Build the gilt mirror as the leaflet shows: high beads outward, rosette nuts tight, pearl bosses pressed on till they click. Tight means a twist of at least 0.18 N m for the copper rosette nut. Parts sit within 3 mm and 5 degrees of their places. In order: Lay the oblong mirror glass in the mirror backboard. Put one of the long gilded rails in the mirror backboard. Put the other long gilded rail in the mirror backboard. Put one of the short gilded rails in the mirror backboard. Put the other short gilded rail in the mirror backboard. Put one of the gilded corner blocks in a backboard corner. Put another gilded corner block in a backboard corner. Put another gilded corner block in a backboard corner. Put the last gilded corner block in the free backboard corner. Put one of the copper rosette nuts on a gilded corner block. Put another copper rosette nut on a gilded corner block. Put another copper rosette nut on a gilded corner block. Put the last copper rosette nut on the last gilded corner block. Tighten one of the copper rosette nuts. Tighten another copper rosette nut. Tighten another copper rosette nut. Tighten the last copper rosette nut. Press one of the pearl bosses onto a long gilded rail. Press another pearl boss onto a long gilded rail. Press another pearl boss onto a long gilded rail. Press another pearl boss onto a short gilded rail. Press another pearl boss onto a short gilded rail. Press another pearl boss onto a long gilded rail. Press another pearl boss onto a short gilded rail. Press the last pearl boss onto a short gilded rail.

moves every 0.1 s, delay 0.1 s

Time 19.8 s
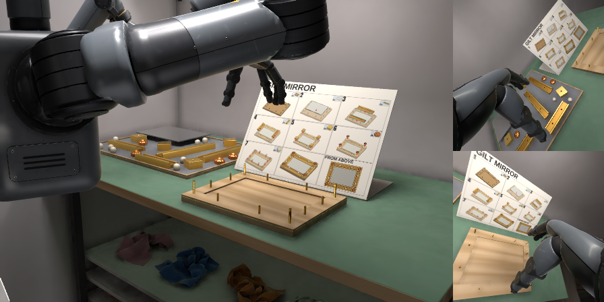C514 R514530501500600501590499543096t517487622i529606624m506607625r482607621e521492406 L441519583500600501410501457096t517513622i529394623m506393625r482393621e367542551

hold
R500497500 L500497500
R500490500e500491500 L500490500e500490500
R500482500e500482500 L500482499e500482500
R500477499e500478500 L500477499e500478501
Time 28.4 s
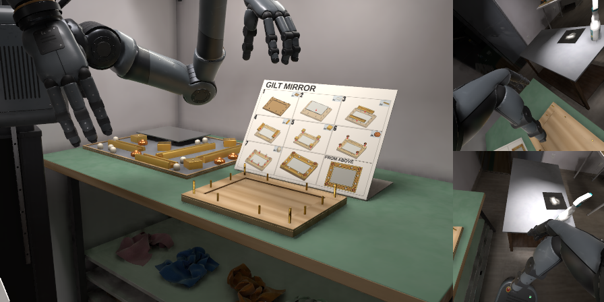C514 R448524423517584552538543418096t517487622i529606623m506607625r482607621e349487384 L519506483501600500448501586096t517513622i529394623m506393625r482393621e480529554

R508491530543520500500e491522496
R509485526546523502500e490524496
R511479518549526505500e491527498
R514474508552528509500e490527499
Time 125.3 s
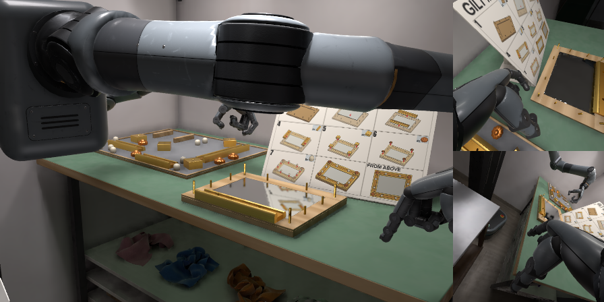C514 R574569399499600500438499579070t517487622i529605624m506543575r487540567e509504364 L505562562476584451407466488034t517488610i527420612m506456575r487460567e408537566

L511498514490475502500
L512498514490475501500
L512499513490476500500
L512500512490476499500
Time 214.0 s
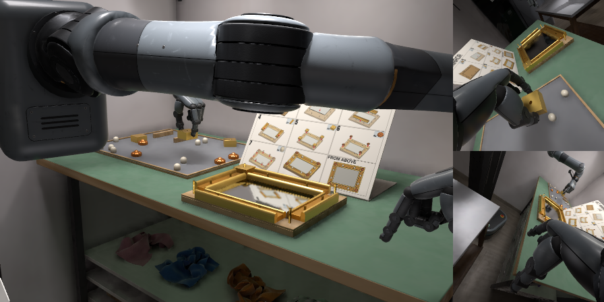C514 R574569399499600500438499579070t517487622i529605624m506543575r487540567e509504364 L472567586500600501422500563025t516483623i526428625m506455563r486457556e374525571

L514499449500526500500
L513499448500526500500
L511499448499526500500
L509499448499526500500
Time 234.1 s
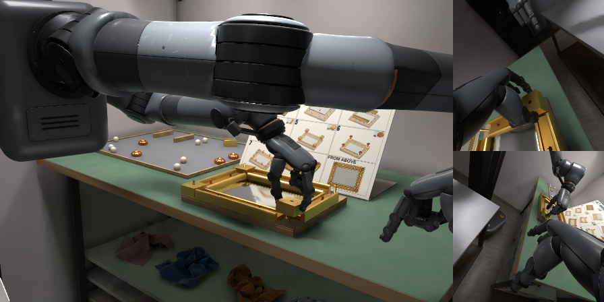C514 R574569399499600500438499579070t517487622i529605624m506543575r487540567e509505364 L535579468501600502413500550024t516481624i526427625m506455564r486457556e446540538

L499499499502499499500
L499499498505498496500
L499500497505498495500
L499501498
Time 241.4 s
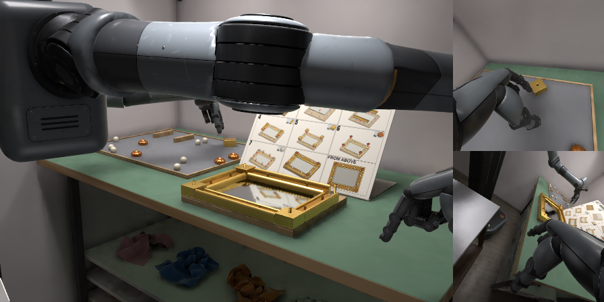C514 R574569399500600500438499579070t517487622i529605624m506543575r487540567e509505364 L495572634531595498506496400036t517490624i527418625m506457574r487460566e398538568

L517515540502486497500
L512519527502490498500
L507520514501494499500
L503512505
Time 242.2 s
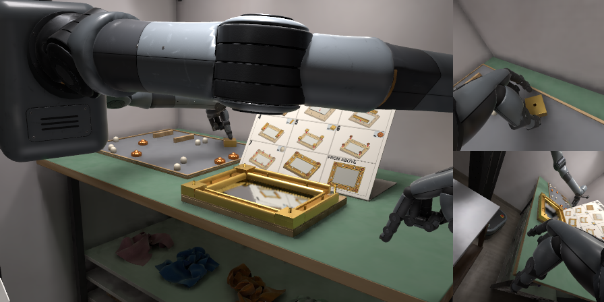C514 R574569399500600500438499579070t517487622i529605624m506543575r487540567e509505364 L501581650534594505525496403036t517490624i527418625m506457574r487460566e421534564

L502508501501500500500
L502509500
L501508500
L500506500
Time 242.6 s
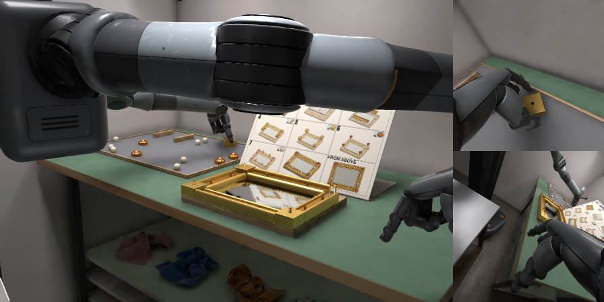C514 R574569399499600500438499579070t517487622i529605624m506543575r487540567e509505364 L502584651534594506525497403036t517490624i527418625m506457574r487460566e423534563

L500504500
L500504500
L500503500
hold
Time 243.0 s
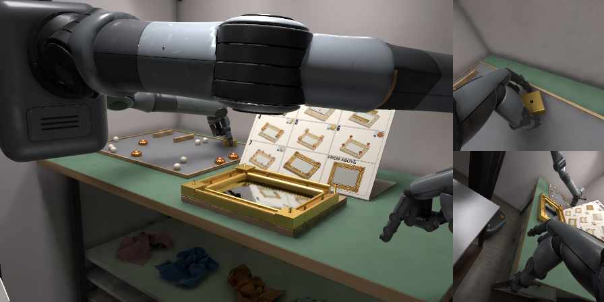C514 R574569399499600500438499579070t517487622i529605624m506543575r487540567e509505364 L502587651534594506525497403036t517490624i527418625m506457574r487460566e423535562

hold
Lt500498500i500502500
Lt500492500i499508500
Lt500489500i499511500
Lt500490500i499506500
Lt501502500
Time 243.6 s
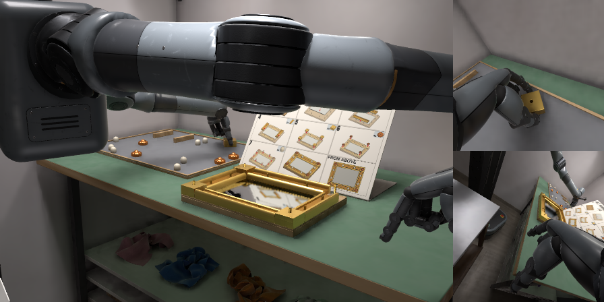C514 R574569399499600500438499579070t517487622i529605624m506543575r487540567e509505364 L502587651534594506525497403026t516483624i526425625m506457574r487460566e424535562

Lt501492498i499513497m500500499r500500499
Lt502481496i498524493m500500497r500500497
Lt503471493i498528491
Lt503473494i498525492m500500497r500500497
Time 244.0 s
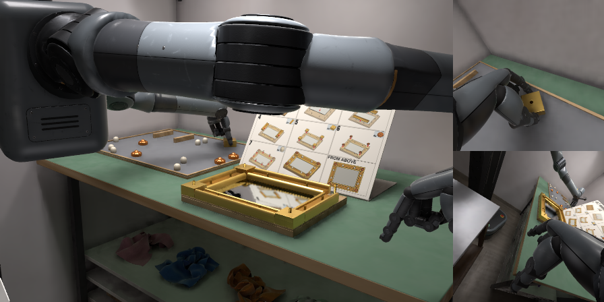C514 R574569399499600500438499579070t517487622i529605624m506543575r487540567e509505364 L502587651534594506525497403025t516483623i526428625m506457573r487460565e424535562

Lt504472493i498526491m500500497r500500497
Lt505474494i498525492m500500497r500500497
Lt506476495i498523493m500500497r500500497
L500498500t506478496i498522494m500500497r500500497
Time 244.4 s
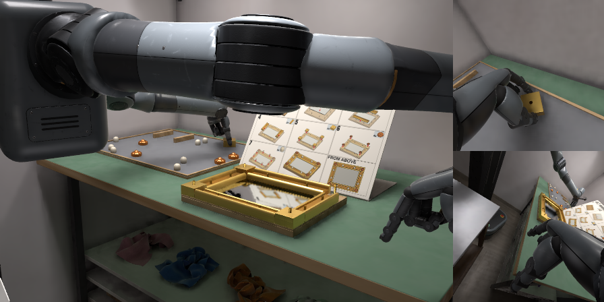C514 R574569399499600500438499579070t517487622i529605624m506543575r487540567e509505364 L502587651534594506525497403023t514482623i526429625m506456569r487460561e424535562

L500488500t505479496i498520494m500500497
L499476499500501500500t505480496i499519495m500500497r500499498
L498465493t504481497i498518495m500499498e482494511
L496460484500502500500t504482497m500499498r500499499
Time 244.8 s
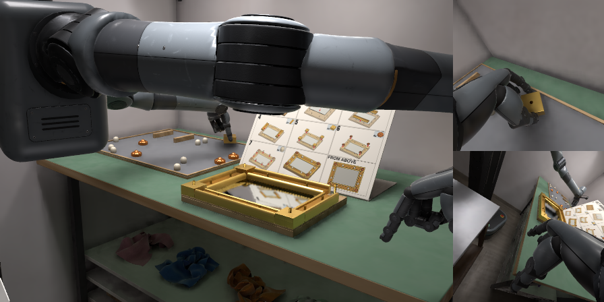C514 R574569399499600500438499579070t517487622i529605624m506543575r487540567e509505364 L502581650534594506524497403024t515483623i526428625m506456565r487460558e422534564

L494467469500504500500r500499499
L493479457499505500500t504482497i499517496r500499499
L494490451499506500500
L495496448499507501500
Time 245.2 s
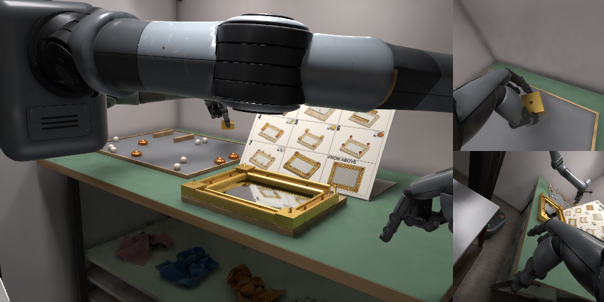C514 R574569399499600500438499579070t517487622i529605624m506543575r487540567e509505364 L499567635535594504518497402025t516483624i526428625m506455563r487458557e404538567

L496499448499507501500
L498499448499507500500e480510496
L500500447499507500500e485508496
L502500447499507501500e491509495
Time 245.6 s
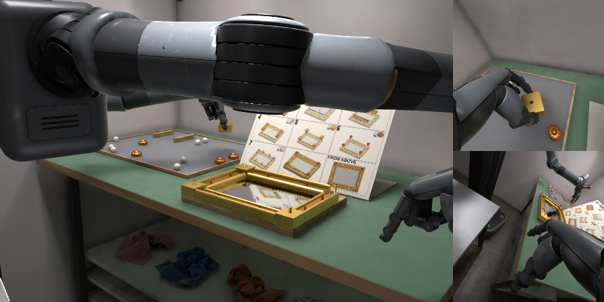C514 R574569399499600500438499579070t517487622i529605624m506543575r487540567e509505364 L498567614535594501509497400025t516483624i526428625m506455563r487458556e397542566

L506500448499508500500e496509494
L509500448500508500500e501509494
L511501448499508500500e506508494
L514500449499508501500
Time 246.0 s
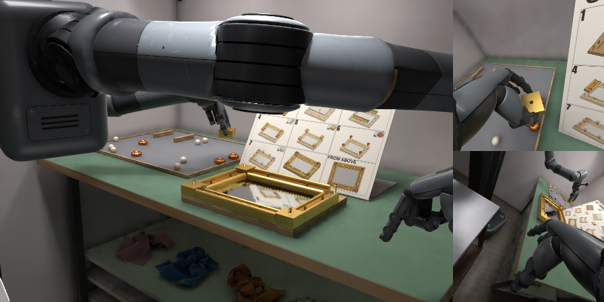C514 R574569399499600500438499579070t517487622i529605624m506543575r487540567e509505364 L500567591535594497498498400025t516483624i526428625m506455563r487458556e395546563

L517500451500508501500
L520500452500508500500
L523499453499508500500
L525499454499508500500e527502492
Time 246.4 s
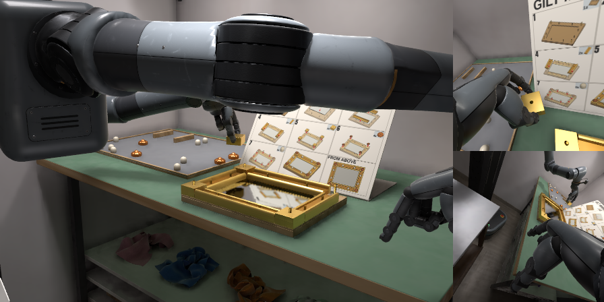C514 R574569399499600500438499579070t517487622i529605624m506543575r487540567e509505364 L507567569533594493486498401025t516483624i526428625m506455563r487458556e402549560

L528500456499508500500e529500491
L531500458500508500500e532500489
L533500459500508500500e534499487
L534499460499507500500e534497485
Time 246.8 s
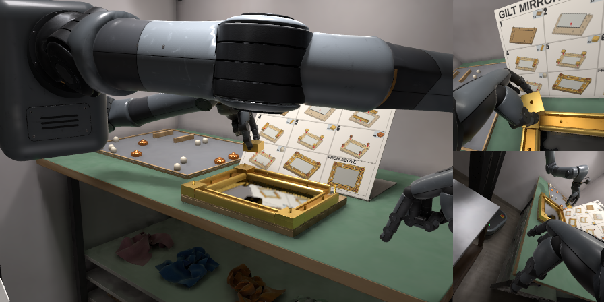C514 R574569399500600500438499579070t517487622i529605624m506543575r487540567e509505364 L521567546532594488473497404025t516483624i526428625m506455563r487458556e419550554

L536499462499507499500e534495483
L537500463500507499500e534493481
L538500464500507500500e534490480
L539500466500507500500e534488478
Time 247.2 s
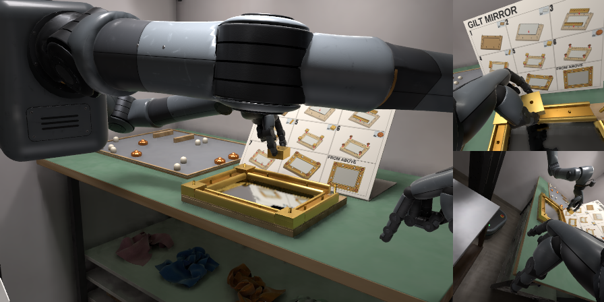C514 R574569399500600500438499579070t517487622i529605624m506543575r487540567e509504364 L536567531530594485464497407025t516483624i526428625m506455563r487458556e431547548

L540501467500507499500e533487476
L541502468500506499500e532485474
L540505470499506499500e530484471
L537510473499505499500e526485470
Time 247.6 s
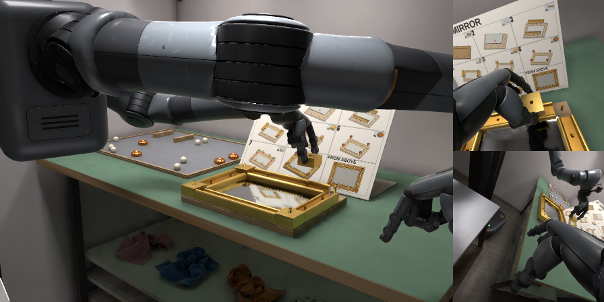C514 R574569399500600500438499579070t517487622i529605624m506543575r487540567e509505364 L554568517528594482455497411025t516483624i526428625m506455563r487458556e446541537

L525515481500503499500
L513517491500502499500
L505511498
hold
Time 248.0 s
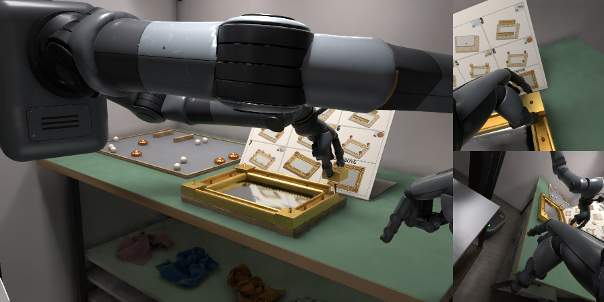C514 R574569399499600500438499579070t517487622i529605624m506543575r487540567e509505364 L565573508527594481450497414025t516483624i526428625m506455563r487458556e454537526

hold
hold
hold
L500501501498500498500
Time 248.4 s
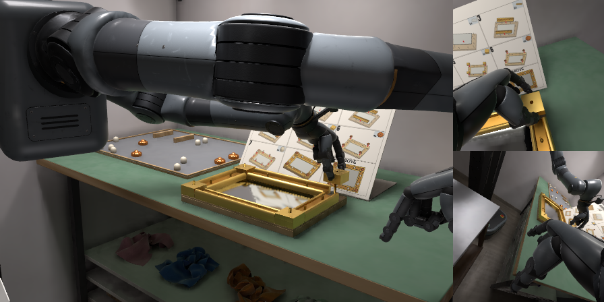C514 R574569399499600500438499579070t517487622i529605624m506543575r487540567e509505364 L566574508528594480450497414025t516483624i526428625m506455563r487458556e454537526

L499502503496499497500
L499502503497499498500
L500503501
L500503499
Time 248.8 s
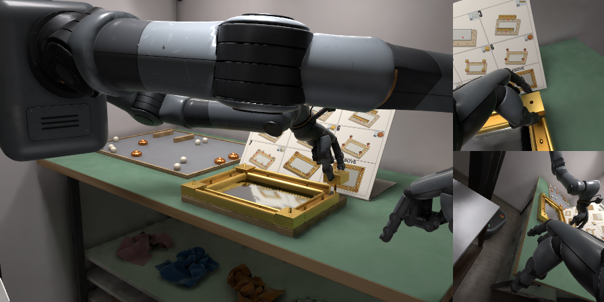C514 R574569399499600500438499579070t517487622i529605624m506543575r487540567e509505364 L566575508531592477450495413025t516483624i526428625m506455563r487458556e452539527

L500503499
L500503500
L499503500
L500503500
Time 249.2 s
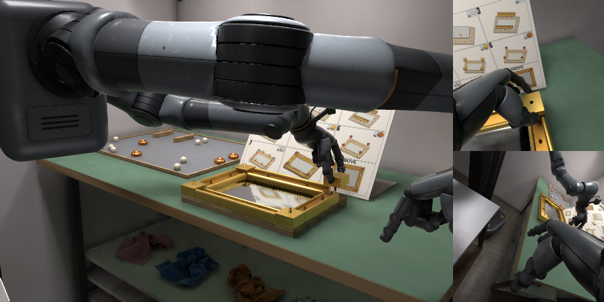C514 R574569399499600500438499579070t517487622i529605624m506543575r487540567e509505364 L566577508531592477450495413025t516483624i526428625m506455563r487458556e452539527

L501503500
L501503500
L500503500
L500504500
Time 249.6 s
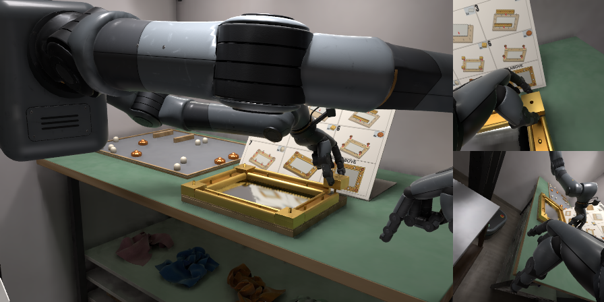C514 R574569399499600500438499579070t517487622i529605624m506543575r487540567e509505364 L566578508531592477450495414025t516483624i526428625m506455563r487458556e452539526

L500504500
L500503500
L500503500
L500504500t504483497r500499500
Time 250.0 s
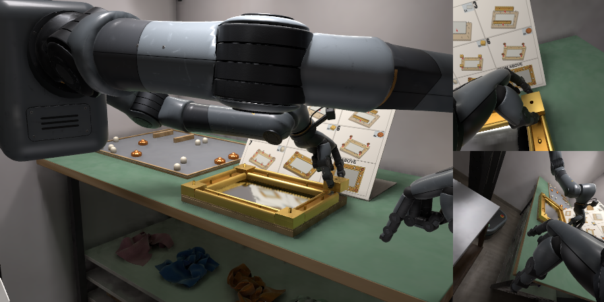C514 R574569399499600500438499579070t517487622i529605624m506543575r487540567e509505364 L566580508531592477450495414025t516483624i526428625m506455563r487458556e452540526

L500504500
L500505500
L500505500
L500505500
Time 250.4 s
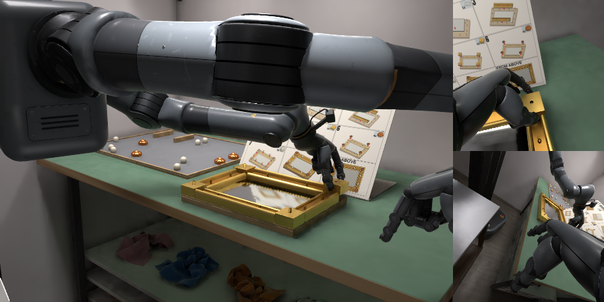C514 R574569399499600500438499579070t517487622i529605624m506543575r487540567e509505364 L566581508531592477450495414025t516483624i526428625m506455563r486457556e452540525

L499505500
L499505500t503481497
L500504500
L500504500
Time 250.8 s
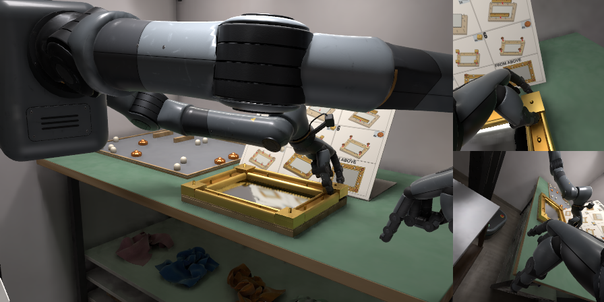C514 R574569399499600500438499579070t517487622i529605624m506543575r487540567e509505364 L566584508531592477450495414025t517483624i526428625m506455563r486457556e451541525

L500503500
L500500500t503483497
hold
hold
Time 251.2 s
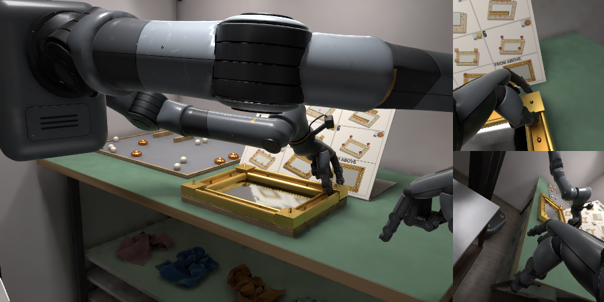C514 R574569399500600500438499579070t517487622i529605624m506543575r487540567e509505364 L566584508531592477450495414025t517483624i526428625m506455563r486457556e451541525

hold
hold
hold
Lt503484497i499516496
Lt501493499i499507499
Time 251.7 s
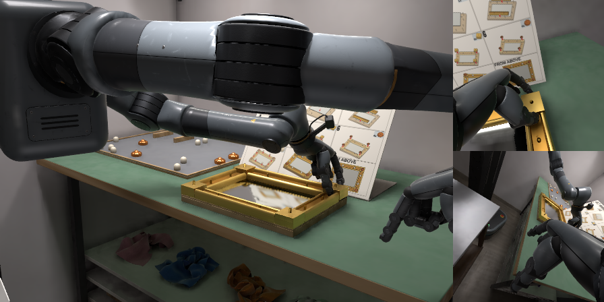C514 R574569399499600500438499579070t517487622i529605624m506543575r487540567e509505364 L566584508530592477450495414025t516483624i526428625m506455563r486457556e451541525

L500499500t500501500i500499500
Lt500501500
Lt500501500i500499500
Lt500502500i500498500
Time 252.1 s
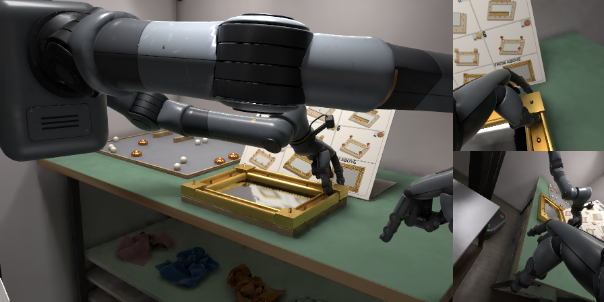C514 R574569399499600500438499579070t517487622i529605624m506543575r487540567e509505364 L566584508531592477450495414028t516485624i526426625m506455563r486457556e451541525

Lt500504500i500496500
Lt501507500i501492500m500501505r500502504
Lt501504500m500502507r500503506
Lm500501507r500502507
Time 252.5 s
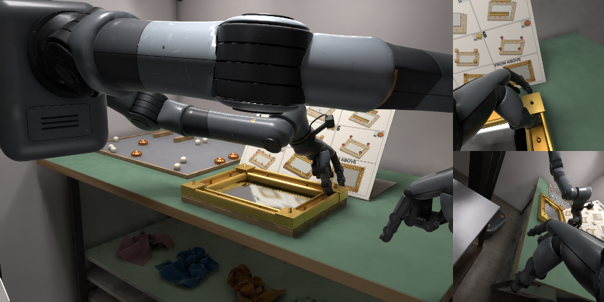C514 R574569399499600500438499579070t517487622i529605624m506543575r487540567e509505364 L566584508531592477450495414035t516490624i527420625m506456566r487458559e451541525

Lt500499500i500499500m500499506r500501506
Lm500499504r500500504
Lm500499503
L499492500
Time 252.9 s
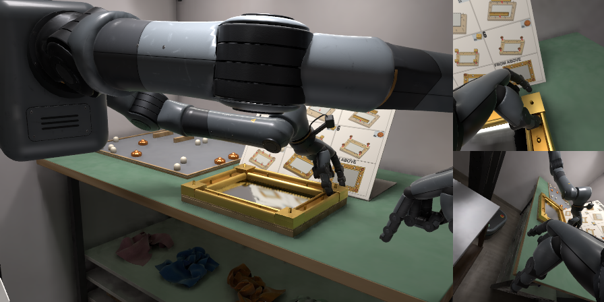C514 R574569399499600500438499579070t517487622i529605624m506543575r487540567e509505364 L566584508531592477450495414036t517490624i527418625m506456574r487460566e451541525

L499480500m500500501
L500472501
L500469501
L500477500
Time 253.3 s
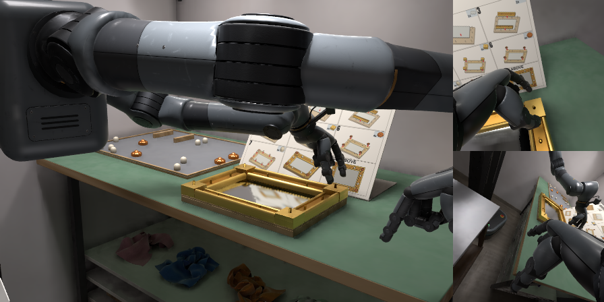C514 R574569399499600500438499579070t517487622i529605624m506543575r487540567e509505364 L566575508531592477450495413036t517490624i527418625m506456575r487460566e452540526

L500491500
hold
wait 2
Lt500504500i500496500
Lt500511501i501488501
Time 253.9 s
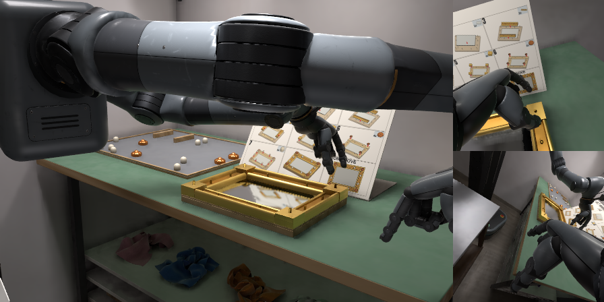C514 R574569399499600500438499579070t517487622i529605624m506543575r487540567e509505364 L566571508531592477450495413036t517490624i527418625m506456575r487460566e453538527

Lt500518500i502482500
Lt500518498i501484498
Lt500512497i501490497
hold
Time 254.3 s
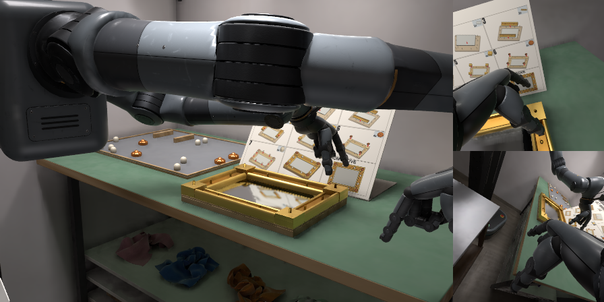C514 R574569399499600500438499579070t517487622i529605624m506543575r487540567e509505364 L566571508531592477450495413063t516507624i528400625m506456575r487460566e453538527

hold
Li500499500
Lt501498501i500501501
L493499505500503500500t501487502i499512502
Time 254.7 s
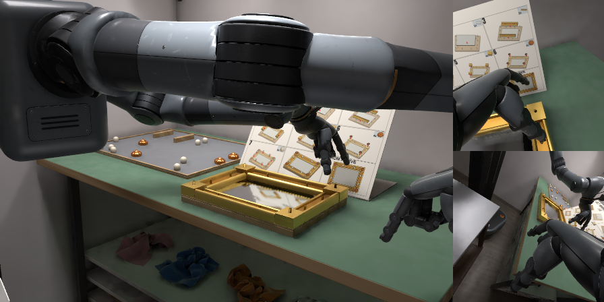C514 R574569399499600500438499579070t517487622i529605624m506543575r487540567e509505364 L566571508531592477450495413071t516513622i529394623m506456575r487460566e453538527

L484499513501507500500t500483500i498517501
L473499522501512501500t500485496i499513499e475510534
L464499529502516502500t500488490i499509492e466510542
L459500533502518502500t500488486i499511485e460509542
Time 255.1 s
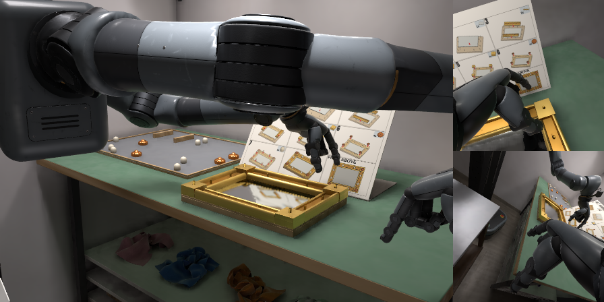C514 R574569399499600501438499579070t517487622i529605624m506543575r487540567e509504364 L559571513527593475441496419046t517496622i527411625m506456575r487460566e446542536

L457500533502519502500t500491489i499510486e456506540
L457499533503520502500t500498500i500501500
L457499533503520502500t501492498i500507499m500500497r500500498
L457499533503520502500t500500499i500501499m500501500r500500501
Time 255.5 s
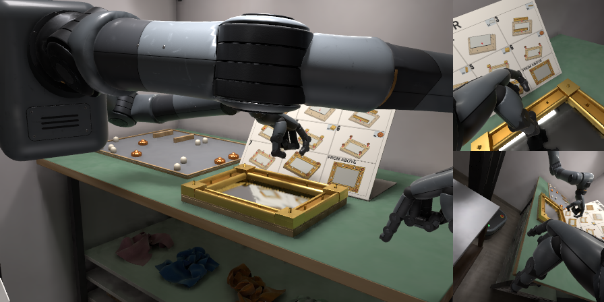C514 R574569399499600500438499579070t517487622i529605624m506543575r487540567e509505364 L540571528517595473421497438029t517485610i527422612m506456575r487460566e427544553

L457499533503520502500t500494497i499507495m500500499r500500499
L457500533503520502500t500489496i499511493m500500497r500500497e454483525
L457500533503520501500t500501499i500499499m500499501r500500501e454479522
L456499533503519501500t500506500i501493501e455477518
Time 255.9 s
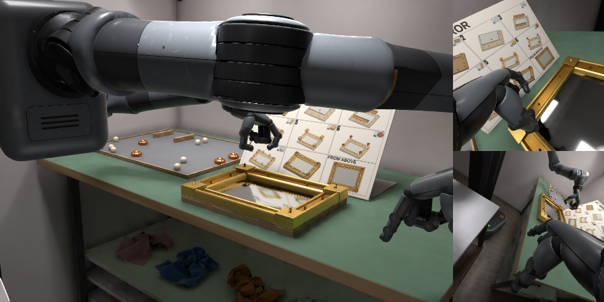C514 R574569399499600500438499579070t517487622i529605624m506543575r487540567e509505364 L520571542507597475407497464018t517477608i526430608m506456573r487460565e407540565

L456499533503519501500i501492502m500500503
L457499533503520500500
L457499533503520500500
L456500533503519500500
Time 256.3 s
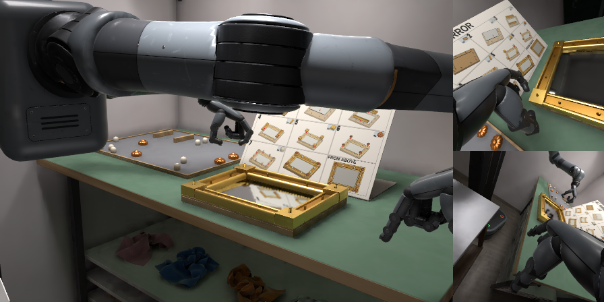C514 R574569399499600500438499579070t517487622i529605624m506543575r487540567e509505364 L501571556499598479400498493026t517483608i527424609m506456575r487460567e387530572

L456500533503519499500
L457499533503520499500
L456499533503520499500
L456500533503519499500
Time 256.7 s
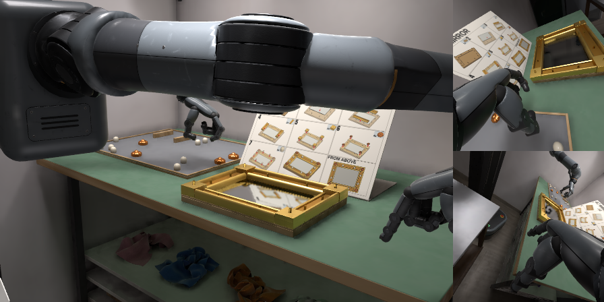C514 R574569399499600500438499579070t517487622i529605624m506543575r487540567e509505364 L481571571495599486403498522027t517483608i527424609m506456575r487460567e372519572

L456500533503519498500
L456500534503519498500e485487496
L455500534502519498500e489488497
L455500533502519498500
